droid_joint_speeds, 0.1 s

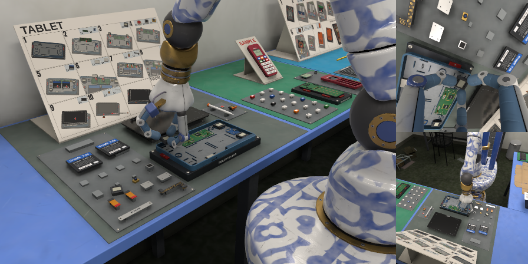R joints -14 20 -8 121 11 28 3, 486 64 45, 19 7 -98, 98 -10 19, 23, tips 0 -19 132, 17 9 132, -17 9 132. Torso joints 412. Base. Camera -84 497 419, 65 -61 -45, -68 -73 -1

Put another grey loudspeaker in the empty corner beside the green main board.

[0.03, 0.04, 0.02, 0.05, 0.04, -0.09, -0.05, 0.94, 0.000, 0.000, 0.000, 0.000, 0.000, 0.000, 0.000, 0.000, 0.000, 0.000, 0.000, 0.000, 0.00]
